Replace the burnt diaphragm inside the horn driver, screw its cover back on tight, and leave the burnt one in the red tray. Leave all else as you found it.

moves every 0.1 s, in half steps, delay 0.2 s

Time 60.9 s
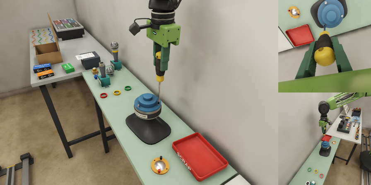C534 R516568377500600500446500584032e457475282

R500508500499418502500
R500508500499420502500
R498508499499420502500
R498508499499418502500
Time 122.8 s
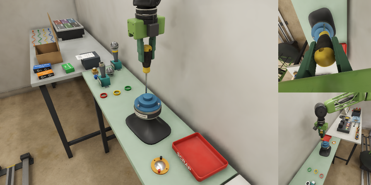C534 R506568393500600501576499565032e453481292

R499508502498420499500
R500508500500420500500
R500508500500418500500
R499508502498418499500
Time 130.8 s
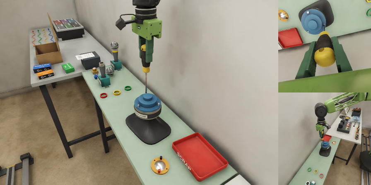C534 R505568393500600501440500580032e452481292

R500508500500420500500
R500508500498420499500
R500508500500420500500
R500508500500420500500
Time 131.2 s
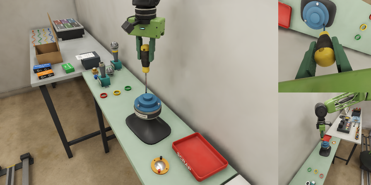C534 R505568393500600501405500532032e452481292

R501508498500418500500
R501508498500418500500
R500508500500420500500
R500508500498420499500
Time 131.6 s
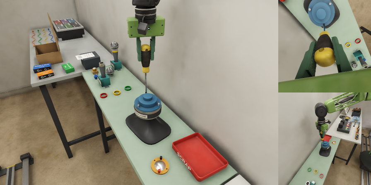C534 R505568392500600501404500472032e452481292

R500508500500420500500
R503508499500418500500
R503508499500418500500
R502508501500420500500
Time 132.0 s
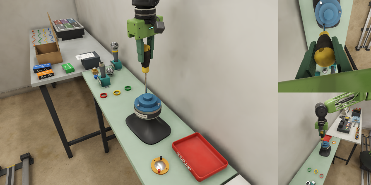C534 R505567392500600501437501423032e452481292

R502508501500420500500
R500508500500440500500
R500508500500472500500
hold
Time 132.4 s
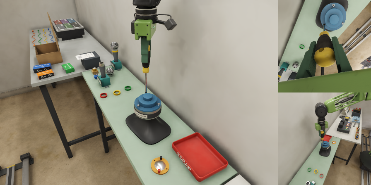C534 R506567392500600501490501401032e453481292

hold
hold
R500498500
R500490500500504500500
R500488500500532500500
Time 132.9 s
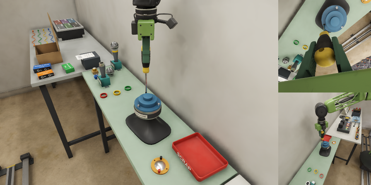C534 R505567392500600501496501400032e453481292

R498492499500564500500
R499500502500576500500
R499500502500578500500
R499500502500578500500
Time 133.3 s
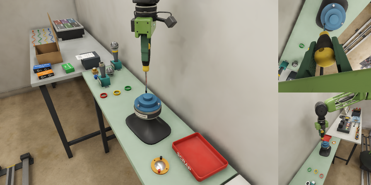C534 R505566392500600501464501407032e452480291

R499500502500578500500
R499498502500578500500
R499500502499578502500
R500500500499578502500
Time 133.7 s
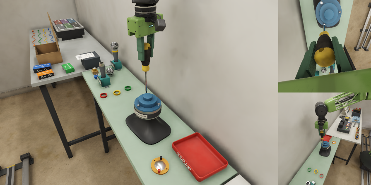C534 R505566392500600501418501443032e452481292

R500500500500580500500
R500500500500580500500
R499500502500578500500
R501500503500578500500
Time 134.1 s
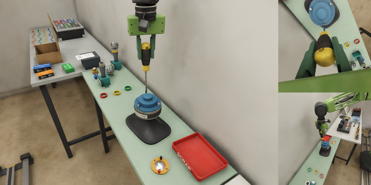C534 R505566393500600500400500500032e452481292

R500498500500578500500
R502500501502578501500
R502500501502578501500
R502500501500578500500
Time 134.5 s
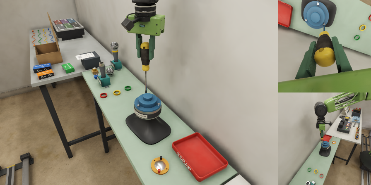C534 R505566393500600500418500557032e452481292

R502500501500578500500
R502500501500578500500
R501498498500580500500
R500502500500570500500
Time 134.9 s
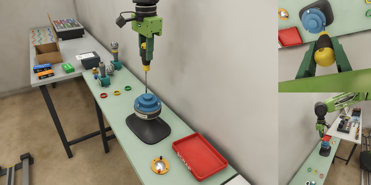C534 R506566393500600501464499593032e453481292

R500512500500538500500
R500518500500500500500
R500510500500460500500
R499508502500430500500
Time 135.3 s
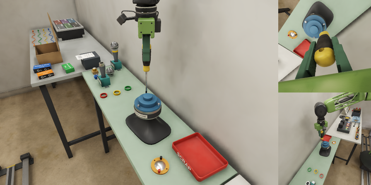C534 R506567393500600500503500600032e453481292

R499508502500418500500
R500508500500416500500
R500508500500416500500
R500508500500418500500
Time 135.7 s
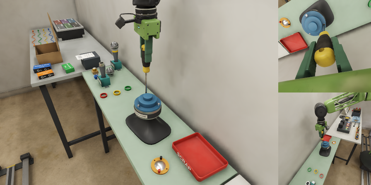C534 R505567393500600501454499589032e453481292

R498508499500420500500
R498508499500420500500
R498508499498420499500
R500508500498418499500
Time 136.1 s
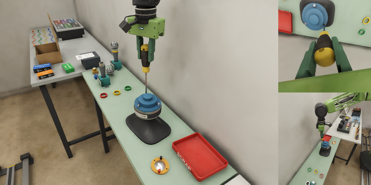C534 R505567393500600501411500546032e452481292

R500508500500418500500
R501508498500420500500
R500508500500420500500
R500508500498420499500
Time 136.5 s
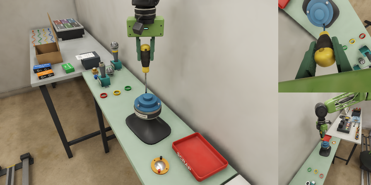C534 R505567392500600501401500487032e452481292

R501508498498420499500
R501508498500418500500
R503508499500418500500
R503508499498420499500
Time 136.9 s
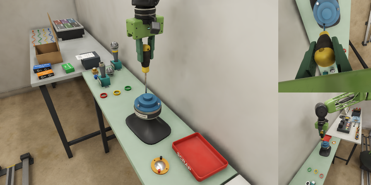C534 R505567392500600501425501433032e452480292

R503508499498420499500
R503508499498420499500
R503508499498422499500
R502508501500446500500
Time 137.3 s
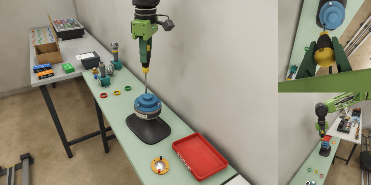C534 R505567392500600501476501403032e453481292

R500508500500478500500
R500508500
hold
hold
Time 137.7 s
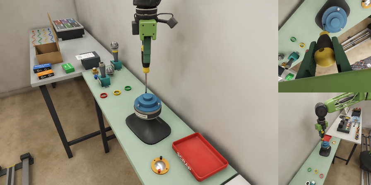C534 R505567392500600501507501400032e453481291

R502494501
R500476500498498499500
R489458498502496492500
R478450499507496481500
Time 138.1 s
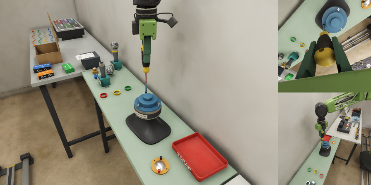C534 R506566392500600500508500400032e452480291

R464470502509494468500
R453500510511492458500
R448520518512490451500
R449532524514488452500
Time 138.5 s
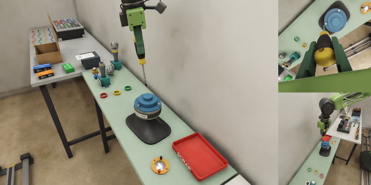C534 R499560393522597507513504401032e440469286

R455542529514490457500
R464546530510492462500
R466546531509492464500
R470550531510492467500
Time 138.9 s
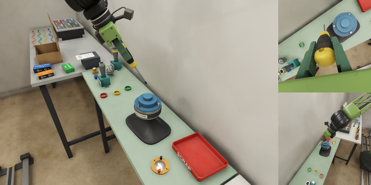C534 R489568398551584518522508403032e426466287

R473554531510492467500
R477560531509492468500
R477562531509492468500
R481564528509494468500
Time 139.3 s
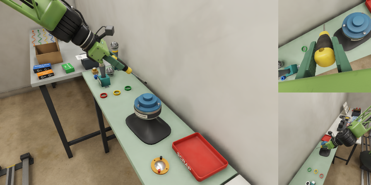C534 R483580405569567527530508405032e418471295

R483568529510494467500
R484576528510492462500
R484588528511490460500
R488596525513490459500
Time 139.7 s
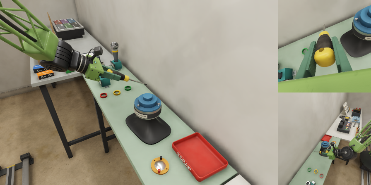C534 R479595412582546536537506407032e414485308

R492596518513490459500
R495594513511492460500
R499586506510494467500
R502572501509496477500
